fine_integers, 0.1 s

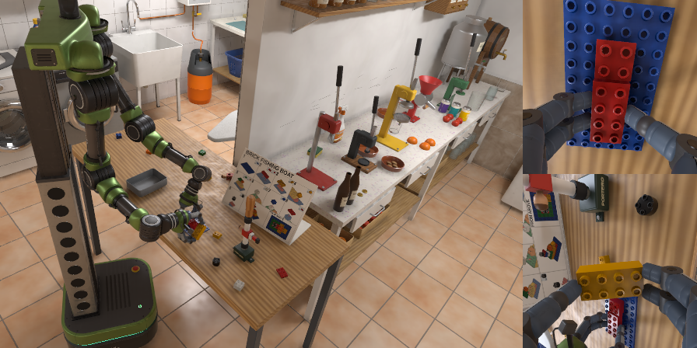R 393 -387 146, 63 22 -75, -64 -41 -65, 57, tips 0 -36 145, 12 38 146, -12 38 146. L 399 -185 28, 0 0 -100, -90 -43 0, 25, tips 0 20 143, 12 -22 144, -12 -22 144. Base. Camera 133 -1497 1259, 34 74 -58, 93 -33 12
39315,-38661,14598,-21725,12771,-6231,5681,0,-3603,14455,1152,3789,14643,-1151,3786,14649,39945,-18454,2792,26578,-16722,61,2465,0,1974,14305,1151,-2199,14429,-1152,-2202,14414,0,0,0

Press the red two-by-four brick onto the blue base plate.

39524,-38844,14504,-21728,12788,-6185,4222,0,-220,13275,1152,696,13845,-1151,692,13851,39844,-18266,1285,26599,-16737,-96,1003,0,-1068,12744,1152,144,13591,-1151,141,13588,14,-18,-2
